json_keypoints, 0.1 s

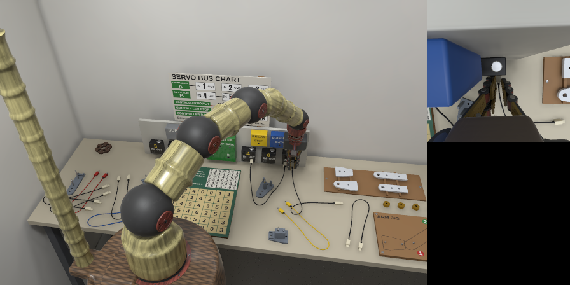R 784 -290 65, 16 2 -99, 10 -100 0, 12. Base. Camera -543 -373 1264, 74 24 -63, 27 -96 -5
{"arm": {"points": [765.1, -292.2, 183.8, 782.3, -274.2, 65.3, 785.5, -305.8, 65.2]}, "base": [0.0, 0.0, 0.000]}

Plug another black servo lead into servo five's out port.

{"arm": {"points": [766.5, -292.2, 183.3, 783.7, -267.6, 64.9, 788.2, -313.3, 65.0]}}
